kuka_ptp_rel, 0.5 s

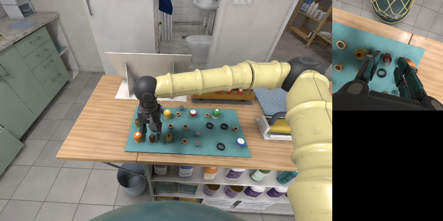R joints 93 29 85 123 -90 -85 100, 544 42 74, 0 0 -100, 10 99 0, 47. Torso joints 659. Base. Camera 131 -4 629, 70 -3 -72, -4 -100 0

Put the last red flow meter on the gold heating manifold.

PTP_REL {A1 -0.82, A2 -0.25, A3 -1.69, A4 -0.23, A5 -1.58, A6 1.21, A7 0.11}
GRIP(6.6)
SET_torso({t1 -6.1})
